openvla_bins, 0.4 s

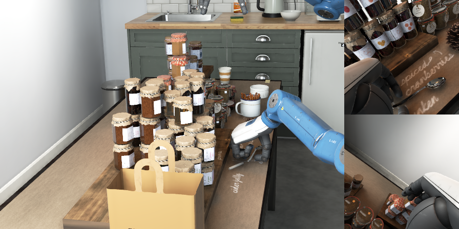R 205 -416 2067, 4 95 31, -97 -4 23, 136, tips 21 -15 175, 30 148 177, 6 149 178, -18 150 173, -40 147 146. L 273 160 1812, 10 88 46, 89 12 -43, 11, tips 24 -43 154, 25 -90 156, 9 -61 105, -14 -57 94, -30 -55 84. Camera 728, -4 -95 -31

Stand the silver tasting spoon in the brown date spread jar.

128 128 128 128 128 128 255 128 128 128 128 128 128 128 128 128 128 128 128 128 128 128 128 128 128 128 128 128 7 128 124 128 128 132 128 128 128 128 128 128 128 128 128 128
